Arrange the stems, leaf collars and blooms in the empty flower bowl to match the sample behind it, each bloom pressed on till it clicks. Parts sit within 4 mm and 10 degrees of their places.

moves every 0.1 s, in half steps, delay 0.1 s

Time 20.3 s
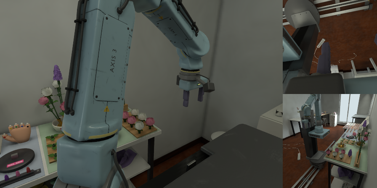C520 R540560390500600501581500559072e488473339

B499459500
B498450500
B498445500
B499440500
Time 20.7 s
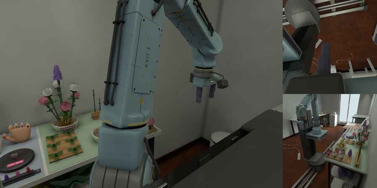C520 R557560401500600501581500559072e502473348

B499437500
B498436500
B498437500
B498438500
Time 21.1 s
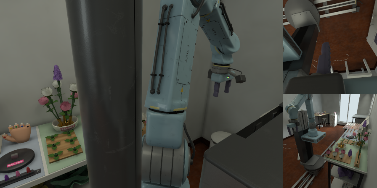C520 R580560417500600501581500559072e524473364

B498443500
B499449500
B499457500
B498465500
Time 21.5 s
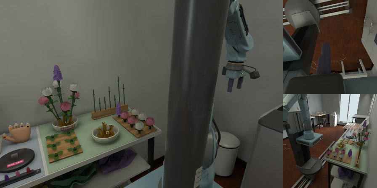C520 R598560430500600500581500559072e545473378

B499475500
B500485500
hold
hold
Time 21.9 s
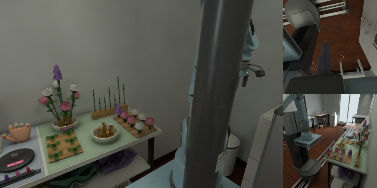C520 R608560436500600500581500559072e555473385

hold
hold
hold
hold
R500502500
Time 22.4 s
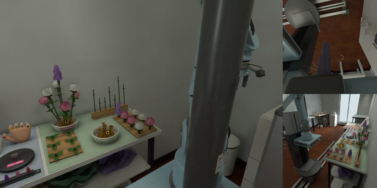C520 R607560436500600500581500559072e555473385

R500508500e500508500
R500520500e500522500
R500532500e500534500
R500542500e501540501
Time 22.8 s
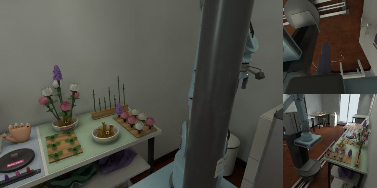C520 R607563436500600500581500559072e555475385

R500554500e501544504
R500550500e501544504
R500544500e500542500
R500540500e499540499
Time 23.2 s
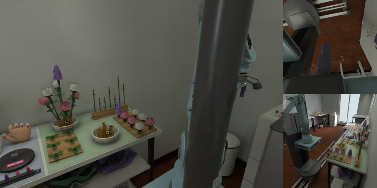C520 R608574436500600500581500559072e555484386

R500538500e500540500
R500542500e500542500
R500540500e500542500
R500538500e500540500
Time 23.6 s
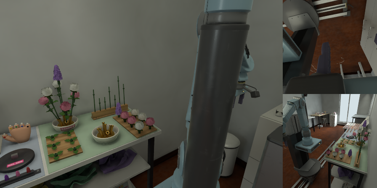C520 R607583436500600500581500559072e555494386

R500538500e501540499
R500542500e500540500
R500540500e500540500
R500538500e500540500
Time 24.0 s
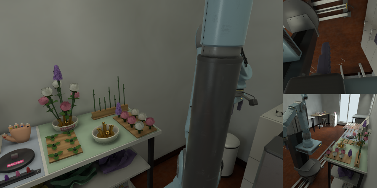C520 R607592436500600500581500559072e555502386

R500536500e500540497
R500530500e497540494
R500516500e499526496
hold
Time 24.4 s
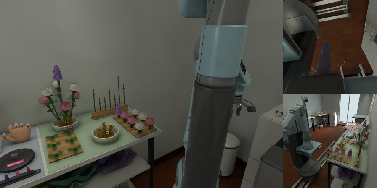C520 R608599436500600501581500559072e555511385

hold
hold
hold
hold
R483498508
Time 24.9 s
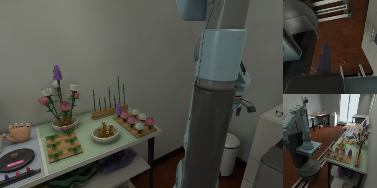C520 R607599436500600500581500559072e555512385

R463494516501500501500
R438490528506500503500
R421490536507500504500
R408492540507500504500
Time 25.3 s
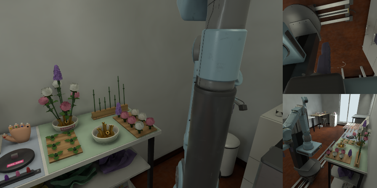C520 R597597441498600503581500559072e552511383

R405494542508500506460
R401494544510500507460
R405494542508500506460
R404494541508500506461
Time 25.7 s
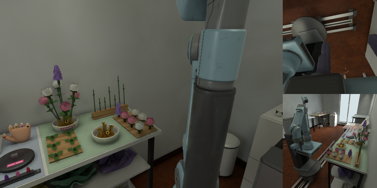C520 R577596450494599509581499559056e548510379

R401494544510500507500
R405494542510500507500
R404494544510500507500
R405496542510500507500
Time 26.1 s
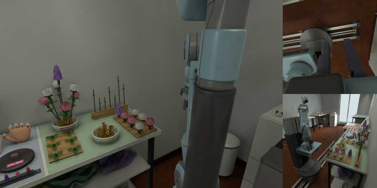C520 R555594459489598516581499559023e544510379

R404496544510500507500
R405494542510500507500
R405494542510500507500
R402496542510500507500
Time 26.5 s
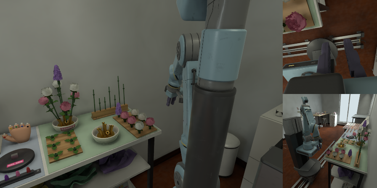C520 R537593467485596522581500559023e540511382

R405496542511500509500
R404494544511500509500
R405494542510500507500
R402496542510500507500
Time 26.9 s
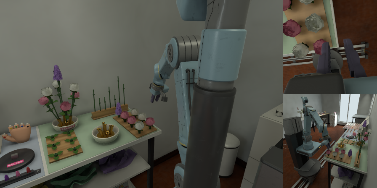C520 R513592478479593529581500559023e534513387

R404496544511500506500
R404496544511500506500
R405496542510500507500
R404496544510500507500
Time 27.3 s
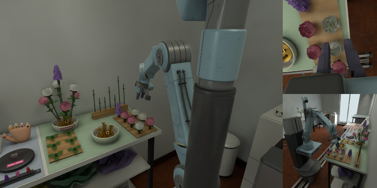C520 R491591487474590536581500559023e526517394

R405496542510500507500
R407496541510500507500
R407496544510500507500
R405498545510500507500
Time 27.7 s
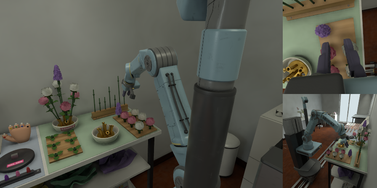C520 R470590496469585542581500559023e516522401

R408498542511500506500
R425500534508500506500
R444502528506500503500
R468508522
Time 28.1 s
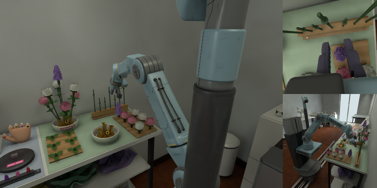C520 R452590504466581547581500559023e506531408

R481512515501500501500
R494508508
hold
hold
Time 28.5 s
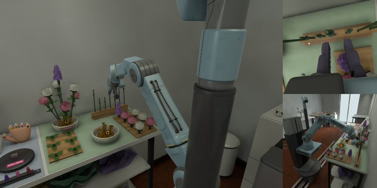C520 R449592507466581548581500559023e502535411

hold
R491510508
R484520518
R487526521
R492518518501502499500
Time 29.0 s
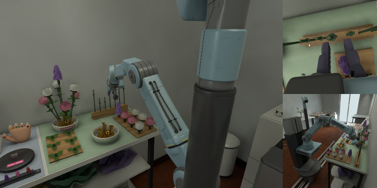C520 R447593508465581548581500559023e501537413

R497512514
R495510510500500500500
R501506507
R498504504
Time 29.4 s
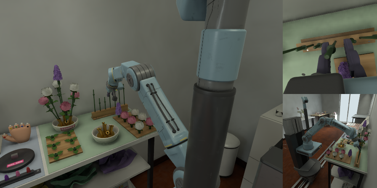C520 R446597512466581548581499558023e499541416

R499500501
hold
R500500500500500500477
R500500500
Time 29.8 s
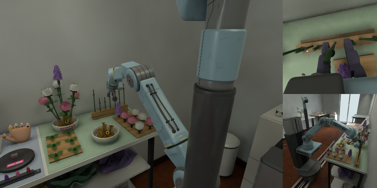C520 R445598513466581548581499558023e499541417

hold
hold
hold
hold
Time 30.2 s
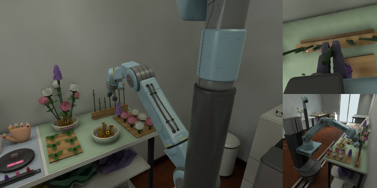C520 R446598513466581548581499558005e499541417

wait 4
R499500499
hold
hold
R499482499
R499462499
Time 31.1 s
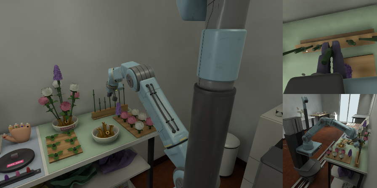C520 R446597513467581549581499558004e499541417

R497444497
R497442497
R498456486494500500500
R500470467490500495500
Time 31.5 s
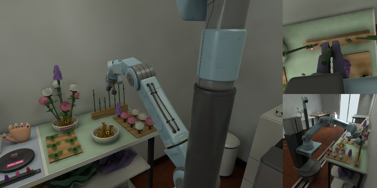C520 R445587512466581548581499558005e500540415

R498478439486500494500
R497480415485500492500
R496482402486500494500
R496484397487500495500e507452428
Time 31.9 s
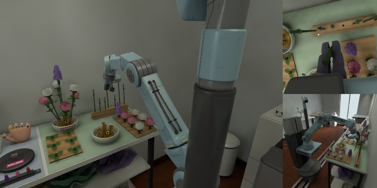C520 R444581497470587539581502558004e500534408

R498484395489500494500
R496488397490500495500
R499490400492500497500
R499492405494500497500
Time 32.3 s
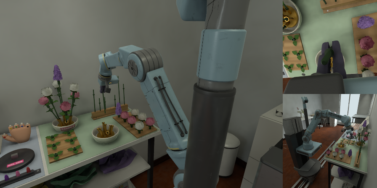C520 R444578475472590533581504558004e503524393

R498500425
R498508445
R501516472497500500500
R502518487
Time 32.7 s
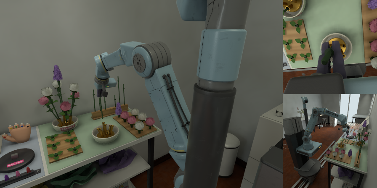C520 R443578460473591531581504558004e507518382

R500512497
hold
R500502500
hold
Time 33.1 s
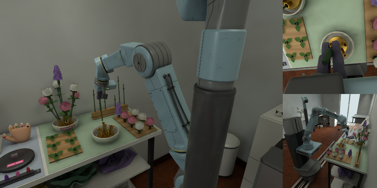C520 R443580459473591530581505558004e507518381

hold
R500502503499500499500
R500506503
R500512500499500499500
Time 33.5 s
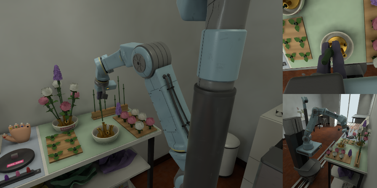C520 R444581459474592530581505558004e507518382

R501514499
R502516496
R502514496
R500508497
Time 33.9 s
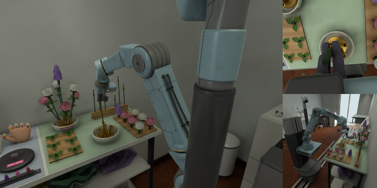C520 R444584459474592529582504558004e507518382

hold
hold
R502520496
R503538492
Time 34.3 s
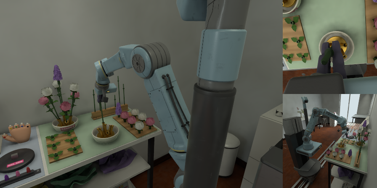C520 R444585459474592529581504558004e506518382

R502538493
R503530494
R502522496
R502514496
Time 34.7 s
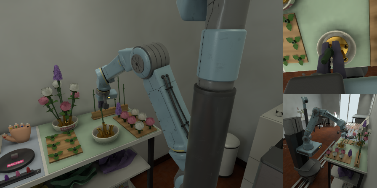C520 R445593457474592530582504558004e506519382

R501510499
R501506499500500500517
R500504500
hold
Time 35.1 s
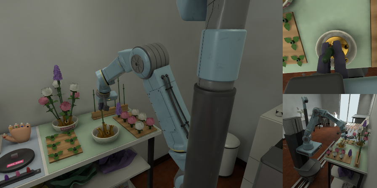C520 R445595457474592530581504558011e506519382

hold
hold
hold
R502490493
R502478484
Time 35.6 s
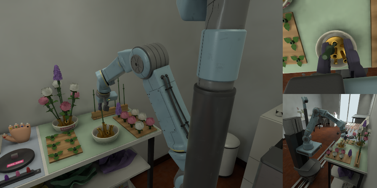C520 R445595457474592530582504558023e505519382

R509462480
R518454481
R527454497
R532460519
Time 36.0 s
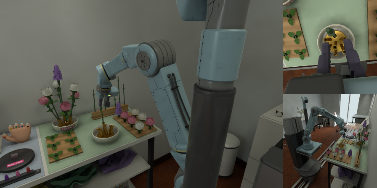C520 R448586453474592530581504558023e510516378

R534472556
R531482583503500500500
R518498601
R504508606504500502500
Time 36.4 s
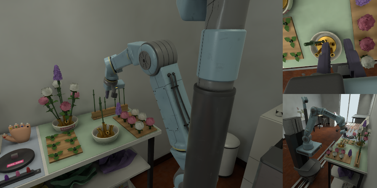C520 R455581467474592531582503558023e512516382

R485522607504500502500
R473528600507500502500
R457538592507500502500
R449544580508500503500
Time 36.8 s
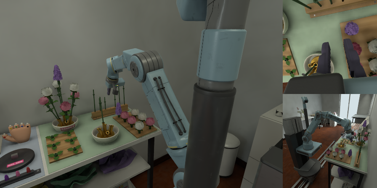C520 R451586489474590534581502558023e504526399

R453544564508500503500
R462538547
R475528526504500502500
R484522515
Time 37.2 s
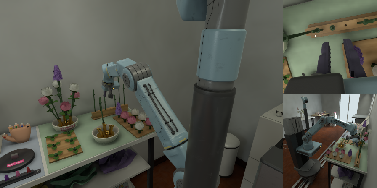C520 R442594501473589537581501558023e496539411

R493512507
hold
hold
hold
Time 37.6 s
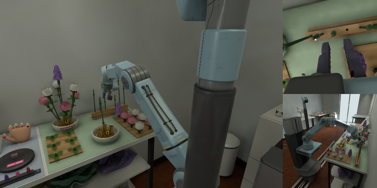C520 R440597503472588538581500558023e494542413

R493512507
R490522515
R491526517
R495520515
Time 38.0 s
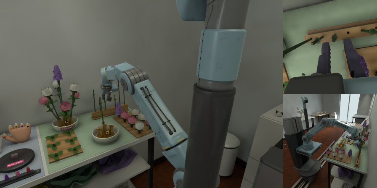C520 R439600505472588538581500558023e493544415

R498516513
R498512510
R500504506
R498504504
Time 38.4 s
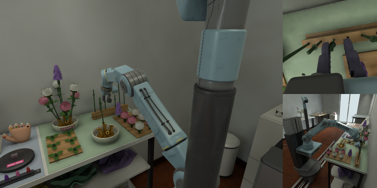C520 R438603508472588538581500558023e492547418

hold
hold
R500500500500500500477
hold
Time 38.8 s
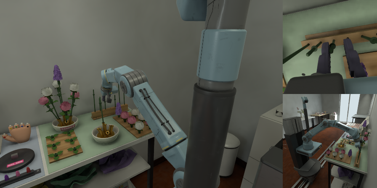C520 R438603508472588538581500558023e492548418

hold
hold
hold
hold
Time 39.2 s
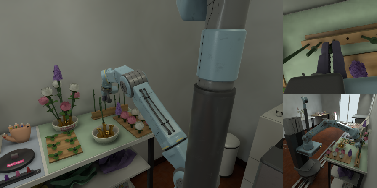C520 R438603508472588538581500558005e492548418

hold
hold
R500482500
R499464499
R500448497
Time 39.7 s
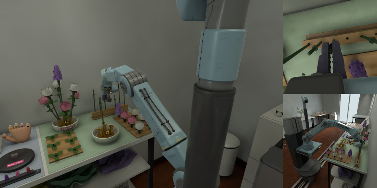C520 R438601508472588538581500558005e492548418

R500444497
R505456490496498504500
R512474478490498507500
R528484454486500511500e528452468
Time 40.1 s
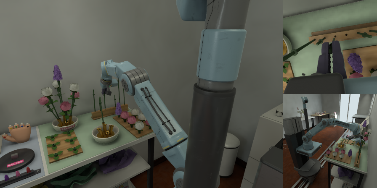C520 R439591507471588537581502559004e494546417

R542490433484500512500
R552492418481500512500
R555496413478500512500
R552498413481500512500
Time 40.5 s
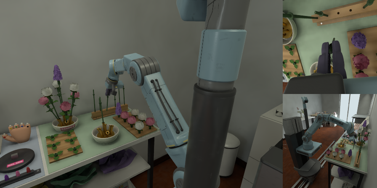C520 R447589494463589527580516558004e503533408

R552500413481500512500
R549504415480498511500
R548506419478498509500
R535508435481500509500
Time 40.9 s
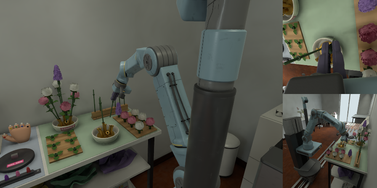C520 R459589473454588512577533554004e515521397

R521512453486500508500
R508516473490498504500
R499518487
R496512496
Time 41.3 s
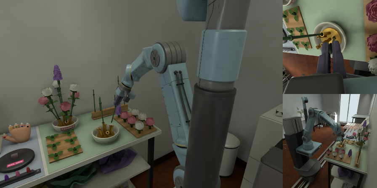C520 R464592464450586504576541551004e521517393

hold
hold
hold
R499504499
R499506499
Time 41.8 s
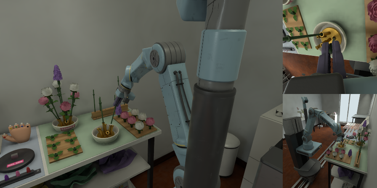C520 R463593463450587504576541551004e521518393

R496510496
R497514494
R496516493
R497514494
